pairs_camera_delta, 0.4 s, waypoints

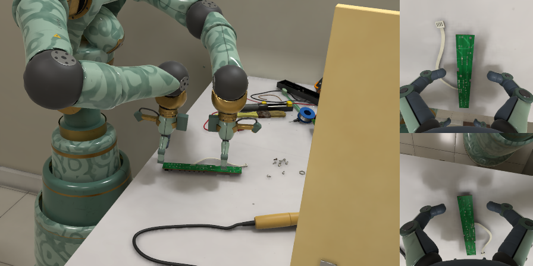R -75 47 950, -13 87 48, 9 -47 88, 46, tips 0 -29 85, 0 28 86. L 50 57 941, -4 88 48, -9 47 -88, 46, tips 0 29 84, 0 -28 85. Camera 528, 4 -88 -48

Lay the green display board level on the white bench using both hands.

R: position x=-22 y=-46 z=-23 grip=+7 thumb thumb_x=+0 thumb_y=-3 thumb_z=+2 index index_x=+0 index_y=+3 index_z=+2 | L: position x=+25 y=-43 z=-26 rotation rx=+0.1 ry=+0.0 rz=+0.0 grip=+5 thumb thumb_x=+0 thumb_y=+3 thumb_z=+3 index index_x=+0 index_y=-3 index_z=+2
